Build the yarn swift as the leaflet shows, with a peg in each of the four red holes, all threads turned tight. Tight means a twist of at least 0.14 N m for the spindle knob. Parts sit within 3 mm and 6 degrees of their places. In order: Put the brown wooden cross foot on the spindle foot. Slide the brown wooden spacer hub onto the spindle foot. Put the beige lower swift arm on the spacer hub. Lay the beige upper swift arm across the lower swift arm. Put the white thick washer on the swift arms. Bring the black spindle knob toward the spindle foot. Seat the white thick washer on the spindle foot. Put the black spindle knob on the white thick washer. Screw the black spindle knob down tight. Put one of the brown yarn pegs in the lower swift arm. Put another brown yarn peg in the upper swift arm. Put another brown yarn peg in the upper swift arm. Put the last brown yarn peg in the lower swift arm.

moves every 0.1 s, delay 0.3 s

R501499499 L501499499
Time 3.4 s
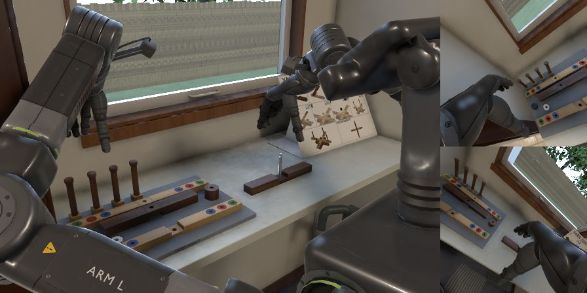C522 R538571451500600500436500577096t515488623i521606624m504606625r487607622l472604602e623553456 L442561413500600500564500423096t515512623i521394624m504394625r487393622l472396602e446555329

hold
Li501500500r500511501l500502501
Li502500500m501500500r500542494l502524507
Lm502500500r502564467l506554496
Li502500500r503553448l507562468
Lr502525453l504539454
Ll502513465
Ll501500485
Lr500499497l501500497
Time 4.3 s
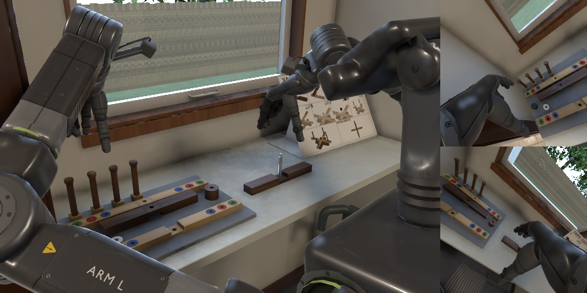C522 R538571451500600500436501577096t515488623i521606624m504606625r487607622l472604602e623553456 L442561413500600500564500423096t515512623i523395624m506394625r489456592l477449599e446555329

Lr500500498l501500498 B501497499
Ll500500498 B503488496
B506477493
Ll500500498 B509465489
B512455486
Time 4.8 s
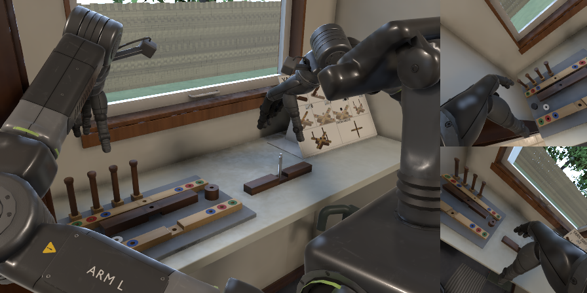C522 R538571451500600500436500577096t515488623i521606624m504606625r487607622l472604602e623553457 L442561414500600500564500423096t515512623i524395624m506394625r490460567l479461563e446555329

B514446483
B514442481
B515439480
B515439481
B515440482
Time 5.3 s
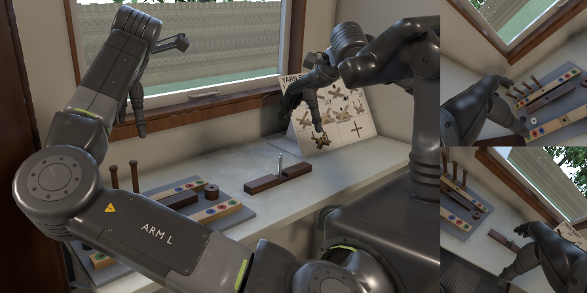C522 R555571469500600500439501579096t515488623i521606624m504606625r487607622l472604602e640553471 L458561436500600500561500421096t515512623i524395624m506394625r490460566l479461560e458554352

R500499499 B514445482
B512451484
L498499497 B510460487
B508470491
B505482494
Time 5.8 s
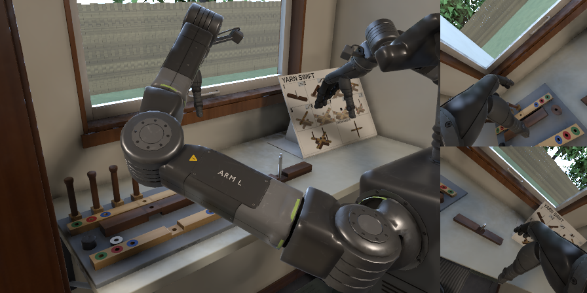C522 R585571497500600499445501584096t515488623i521606624m504606625r487607622l472604602e669553492 L485561470500600500555500417096t515512623i524395624m506394625r490460566l479461560e479555385

B502492497
hold
hold
hold
hold
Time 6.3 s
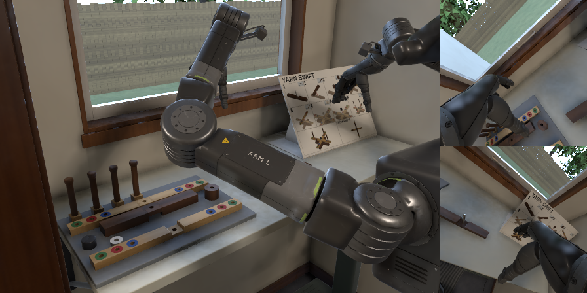C522 R598571508500600499448501585096t515488623i521606624m504606625r487607622l472604602e682553500 L498561485500600499552500415096t515512623i524395624m506394625r490460566l479461560e489555399

hold
hold
hold
R501498499 L499500497i500502501
R510493504500499500500 L493507492t500494501i500509501m500506500
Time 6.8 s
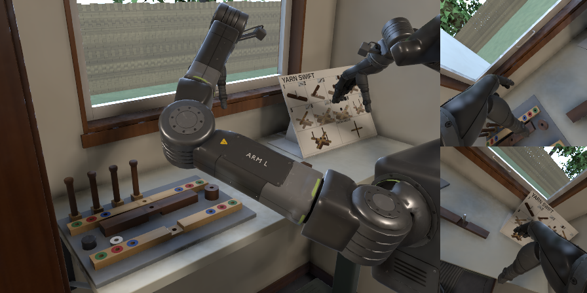C522 R598571508500600499448501585096t515488623i521606624m504606625r487607622l472604602e682553500 L498561484500600500553500415096t515512623i524395624m506394625r490460566l479461560e489555400

R520486511500498500500 L485515486500499500500t500489501i500514501m500512500
R531479518500498500500 L476525478500498500500t500489501i500512500m500512500
R538474522501497500500 L471531472500498500500t500488500i500510499m500512500
R542473524501496500500 L467535469500498500500t500487500i500511500m500512500
R541473523501496500500 L467535469500497500500t500487500i500512500m500512500
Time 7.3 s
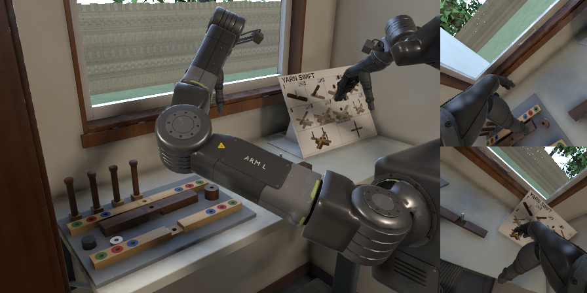C522 R601569510500600499447501585096t515488623i521606624m504606625r487607622l472604602e685554499 L495564482500600500553500415090t515507624i524404626m506399625r490460566l479461560e487557397

R534478519 L466536469t500487500i500511500m500512500
R524484513500498500500e510499494 L467536470500498500500t500490500i500505500m500506500e492519458
R513491506 L466536469500497500500t500497500i500503500m500505500
L467535469t500498500m500504500
L467535469500498500500t500499500i500503500m500503500l500500499
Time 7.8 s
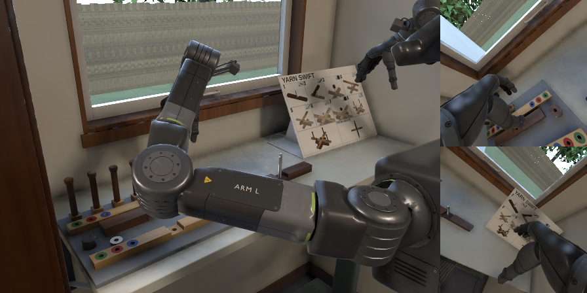C522 R620557521500600500442500582096t515488623i521606624m504606625r487607622l472604602e696557495 L479581468500600500556500417053t515488624i524421625m506418625r490460566l479461560e480569379

L467535470500498500500t500489498i499506499m500505498r500499498l501500498
L468534470500497500500t500498500i500501500m500501500r500499500l500500499
L469533471t500501500i500499500
L475526476501498500500r500500501
L483519483i500498500
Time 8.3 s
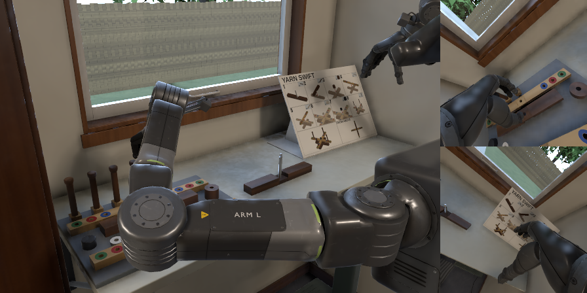C522 R623555522500600500441500581096t515488623i521606624m504606625r487607622l472604602e697556494 L463599453500600500559500419040t515481624i524426625m506425625r490460566l478461560e479578360

L491509491
hold
hold
hold
L501499499
